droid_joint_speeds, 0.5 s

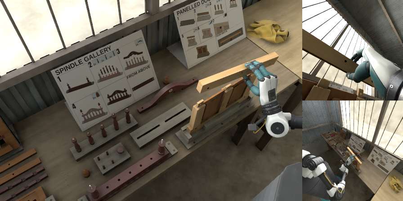R joints -33 41 110 -102 -72 133, 343 -415 315, 81 -59 -4, -1 -8 100, 39, tips 14 18 124, 23 71 125, 6 72 125, -10 42 56, -22 42 51. Torso joints 426. Base. Camera 357 319 1051, 26 -51 -82, -89 -45 0

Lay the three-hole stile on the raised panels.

[-0.02, 0.02, -0.03, -0.12, 0.16, 0.09, 0.75, 0.000, 0.000, 0.000, 0.000, 0.000, 0.000, 0.000, 0.000, 0.000, 0.000, 0.000, 0.000, 0.000, 0.000, 0.000, 0.000, 0.000, 0.000, 0.000]
